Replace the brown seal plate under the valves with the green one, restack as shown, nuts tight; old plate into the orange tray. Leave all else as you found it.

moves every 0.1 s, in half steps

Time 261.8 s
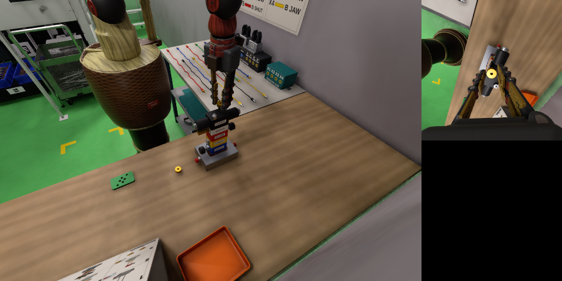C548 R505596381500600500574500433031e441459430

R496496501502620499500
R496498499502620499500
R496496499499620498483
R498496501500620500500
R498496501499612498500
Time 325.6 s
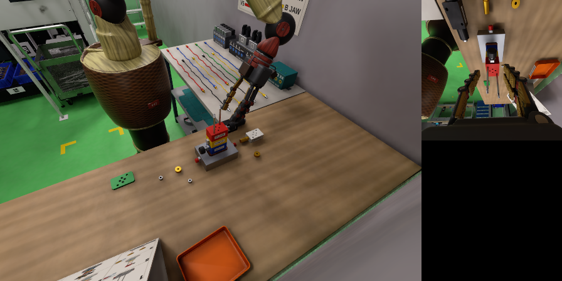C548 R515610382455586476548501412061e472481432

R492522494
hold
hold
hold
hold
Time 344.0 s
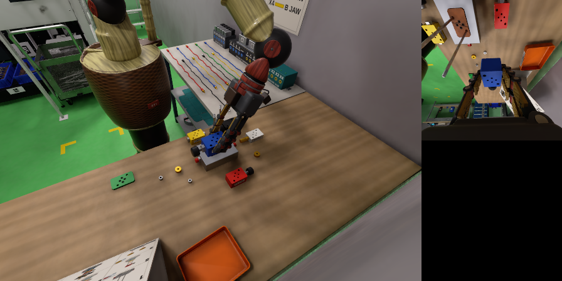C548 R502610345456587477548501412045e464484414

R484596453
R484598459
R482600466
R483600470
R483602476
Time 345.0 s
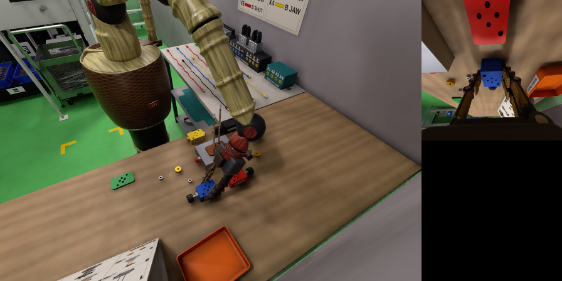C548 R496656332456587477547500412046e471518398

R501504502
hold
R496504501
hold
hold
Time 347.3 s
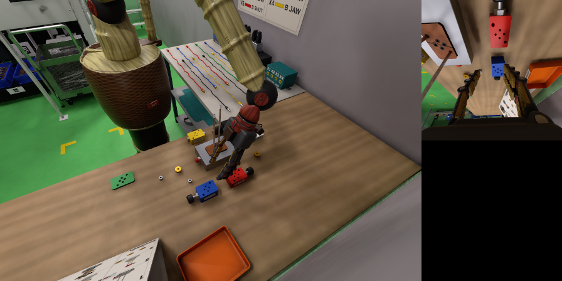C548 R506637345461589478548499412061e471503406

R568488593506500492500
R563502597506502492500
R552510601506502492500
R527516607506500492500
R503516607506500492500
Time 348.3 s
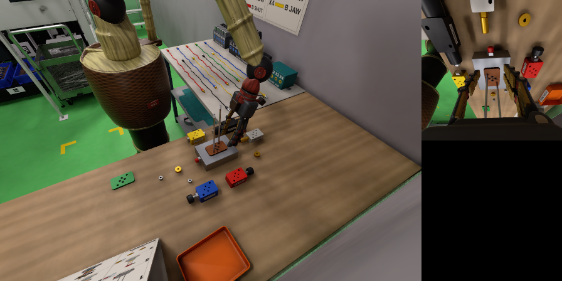C548 R515640382470594484547500412061e475494425

R497498499500500500500
R498496501
hold
hold
R485508493
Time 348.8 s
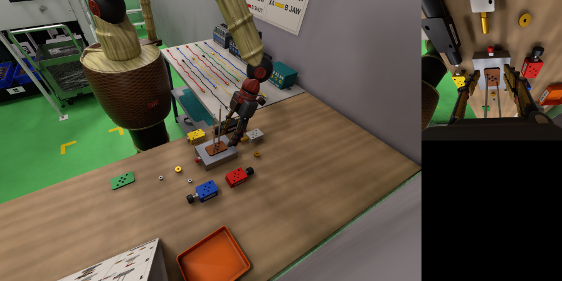C548 R515640382470594484548500412061e475494425

R475520488500500500477
R467528484
R472524486
R482514491
Re509504490
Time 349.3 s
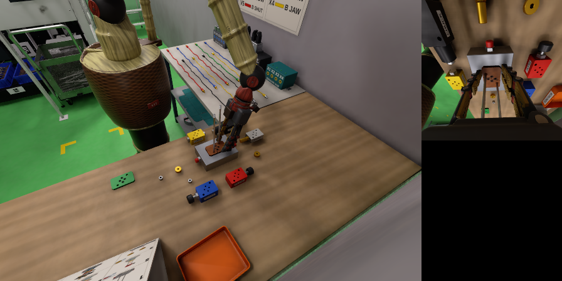C548 R509646379470594484547500412050e474497422

hold
hold
hold
hold
hold
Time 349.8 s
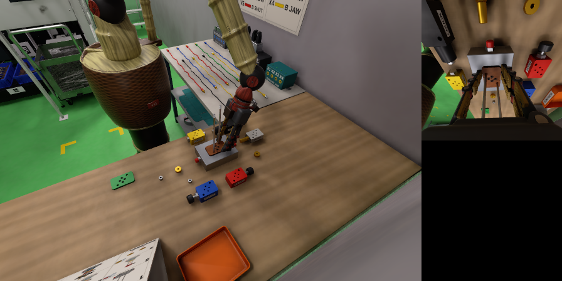C548 R509646379470594484548500412049e475496421

R496476501
R496452501
R496426499500500500500
R494418500
R496414499
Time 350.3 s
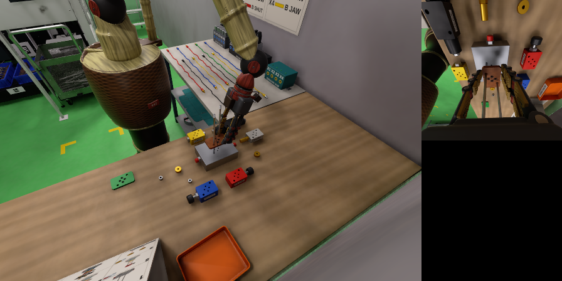C548 R509632379471594483548500412049e470488424

R496416501
R496418499
R496418499500500500500
R496416499
R494416502
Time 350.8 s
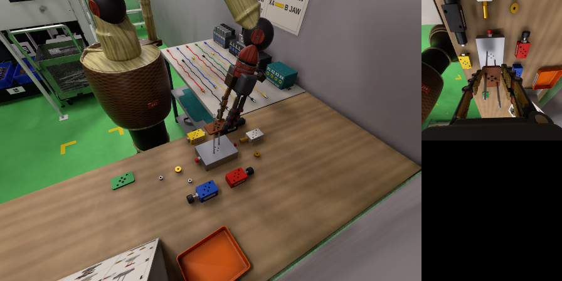C548 R509612379471594483548499412049e462476428

R496416501501500502500
R496418499
R496418499
R495416498500496500500
R491408486500484500500
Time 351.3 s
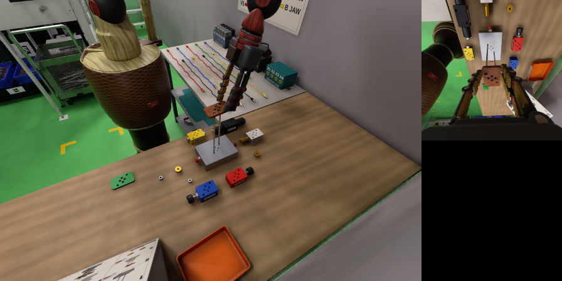C548 R509592379471594483550500414049e455466432

R485404469498472501500
R481416439498464501500
R477436415499460503500
R477472396501458502500
R478502389498458501500
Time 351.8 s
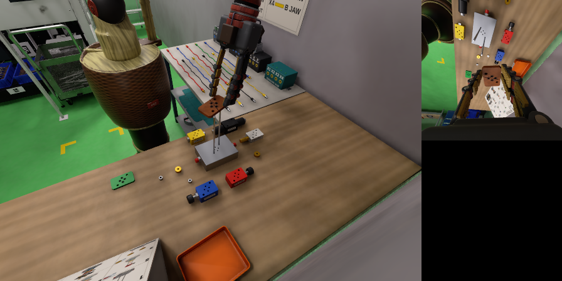C548 R505578360478594475576500435049e446459431

R480532393498460501500
R484550400498460501500
R487564407497458499500
R489570413497458499500
R490576417497458499500
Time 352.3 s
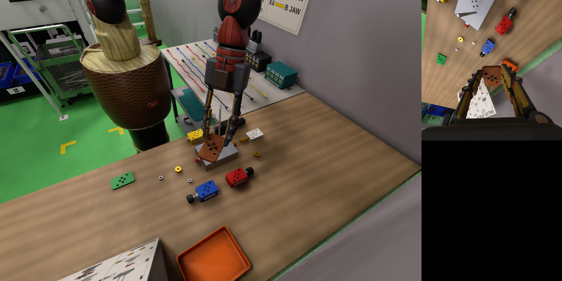C548 R502593336487594469594501465049e447467419

R491580419497458499500
R491582420497458499500
R492582422497458499500
R494582422497460499500
R492582422497460499500
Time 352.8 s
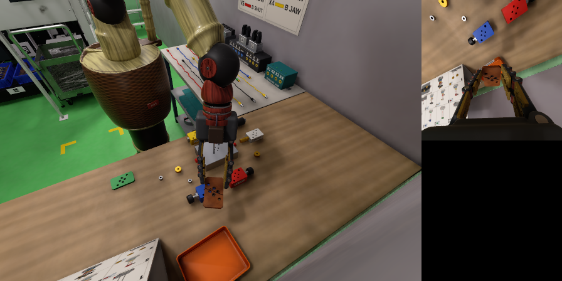C548 R501614315499594467600501500049e449480403

R492582422497458497500
R491580420497458497500
R489578419497458499500
R488574415497460499500
R487570414497460499500
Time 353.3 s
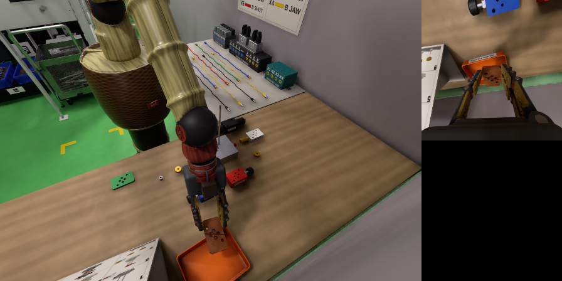C548 R499634294511594469594500535049e448498386

R488564415499462498500
R488552430499466498500
R491536450497476499500
R495516474495486498500
R500502494497494499500
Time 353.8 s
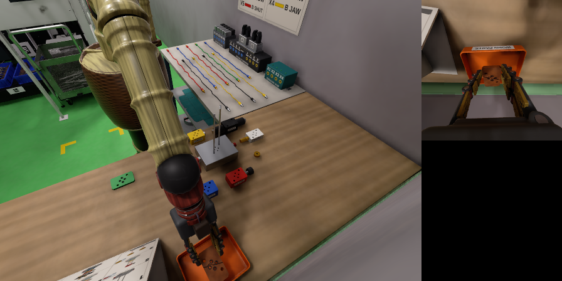C548 R496645280519594471584500555049e444514374

hold
hold
R501498502
hold
hold
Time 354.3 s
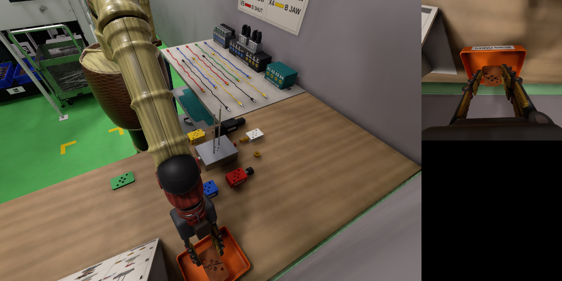C548 R497645280519594472584500555049e444515374

hold
hold
R502492506
hold
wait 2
R502514506
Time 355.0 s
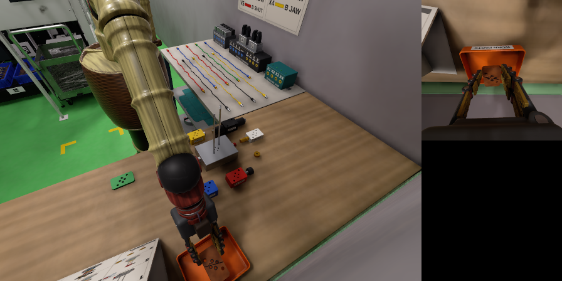C548 R497645280519594472584500555049e444514374

R503532509
R502544512
R503540509497502499510
R503530508
R500520506500500500500
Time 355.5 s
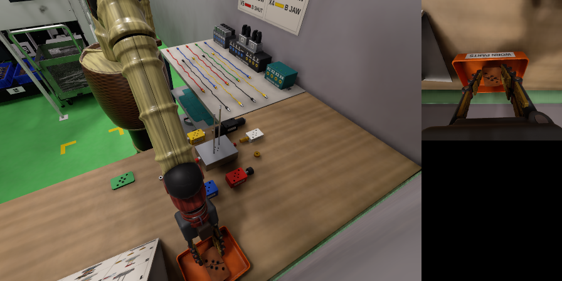C548 R498654282519594471584500554049e446520373

R499506503
hold
hold
hold
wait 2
R499480504
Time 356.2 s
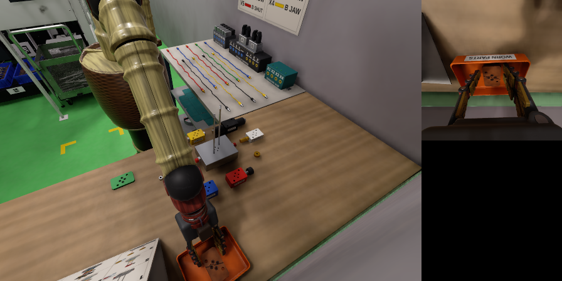C548 R497656282519594472584500554059e446522373

R499464504
R501444502
R498438505500502500504
R491426510500514500500
R479424520500528500500
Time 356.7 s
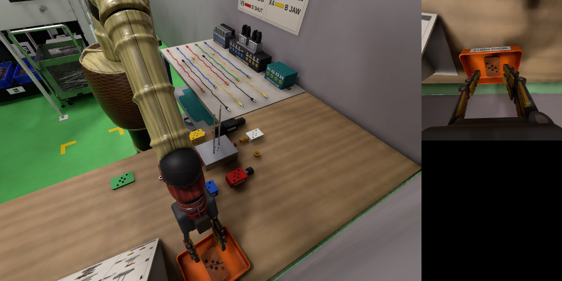C548 R496642283517594470587500549060e445512376

R461430535500536500500
R446442546500540500500
R433462557503540501500
R427476559503540501500
R424490562501542502500
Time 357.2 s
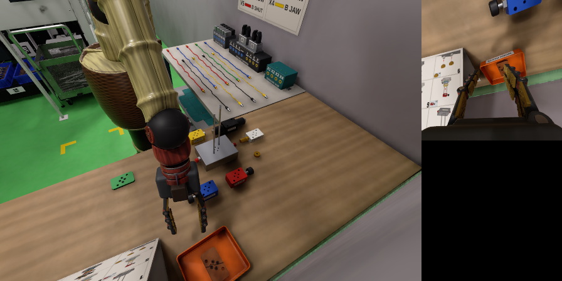C548 R481631295507594466598499518063e440494384

R424498562501542502500
R425506564501542502500e489480518
R424512562503542501500e490488514
R426518562500542500500e492492513
R427524564501540502500
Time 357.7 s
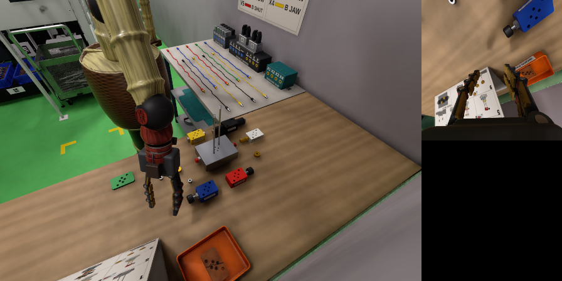C548 R463634310494594466598499482063e436487391

R429526563501540502500
R430526560503542501500
R430530560502542499500
R430530560500542500500
R431532562500540500500
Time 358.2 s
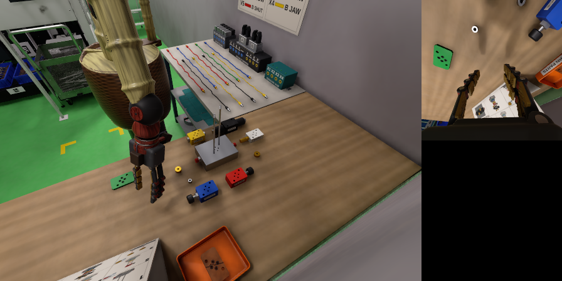C548 R445642324483594470586499448063e431488395

R432532562501540502500
R432530562501540502500
R431530562501542502500
R431524562500542500500
R431522562500540500500
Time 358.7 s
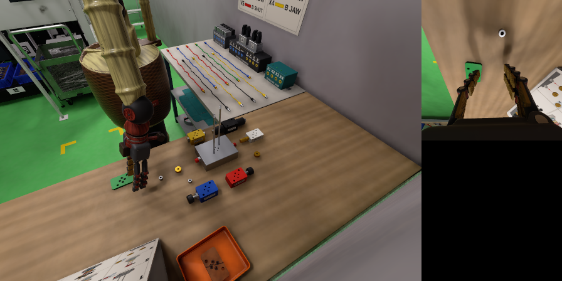C548 R428650339474594478562499422063e427491398

R441516555500534500500
R454510544500526500500
R473504526501516502500
R486500513501508502500
hold
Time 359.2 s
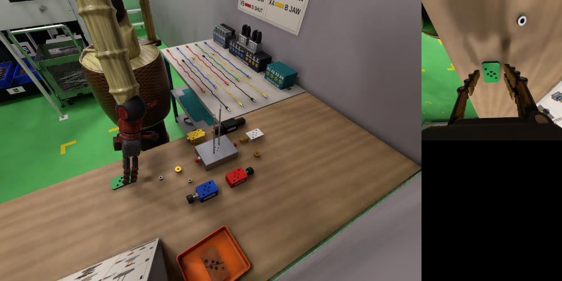C548 R419652347470594483548500412063e423492400

hold
R499496504
R499496504
hold
hold
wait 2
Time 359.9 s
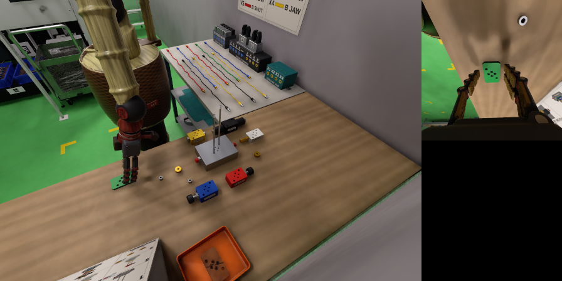C548 R419652347470594483548500412063e423492400

R500498500
hold
hold
hold
R499508503
R497520503500500500475
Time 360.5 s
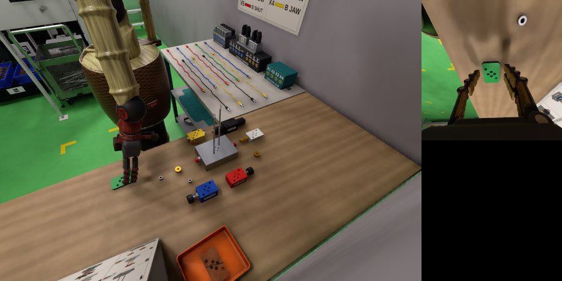C548 R419653346470594483548500413063e423493399

R497526503
R500520500499502498500
R499512503
R499502503
hold
